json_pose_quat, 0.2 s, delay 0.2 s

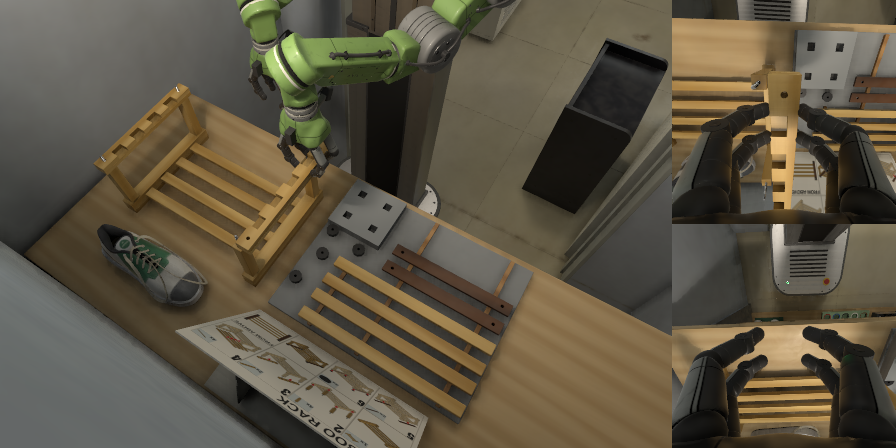R 221 -156 145, 0 0 -100, 0 100 0, 42, tips 18 -29 147, 18 29 147, -18 29 147, -18 -28 147. L 393 79 235, 0 1 -100, -1 100 1, 26, tips 18 20 146, 18 -21 146, -18 -21 146, -18 21 145. Base. Camera 835 484 1024, -39 -31 -87, -56 83 -4
{"right": {"position": [0.221, -0.156, 0.145], "rotation": [0.001, 0.000, 1.000, 0.001], "gripper": 0.042, "thumb": [0.018, -0.029, 0.147], "index": [0.018, 0.029, 0.147], "middle": [-0.018, 0.029, 0.147], "ring": [-0.018, -0.028, 0.147]}, "left": {"position": [0.393, 0.079, 0.235], "rotation": [0.001, -0.007, 1.000, 0.005], "gripper": 0.026, "thumb": [0.018, 0.020, 0.146], "index": [0.018, -0.021, 0.146], "middle": [-0.018, -0.021, 0.146], "ring": [-0.018, 0.021, 0.145]}, "base": [0.000, 0.000, 0.000]}

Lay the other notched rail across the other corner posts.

{"right": {"index": [0.018, 0.030, 0.147]}, "left": {"position": [0.395, 0.066, 0.232], "rotation": [0.003, -0.008, 1.000, 0.005], "gripper": 0.011, "thumb": [0.018, 0.003, 0.139], "index": [0.018, 0.005, 0.135], "middle": [-0.018, 0.005, 0.135], "ring": [-0.018, -0.004, 0.135]}}
